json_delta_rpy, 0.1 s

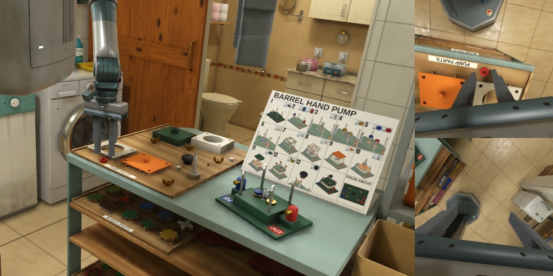R 435 -289 496, 0 0 -100, 0 -100 0, 128. L 80 484 45, 0 0 -100, -97 23 0, 38. Camera 411 -687 530, -1 95 -32, 99 5 11

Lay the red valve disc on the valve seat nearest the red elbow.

{"left": {"rotation": {"roll": 0.1, "pitch": 0.0, "yaw": 0.1}}}
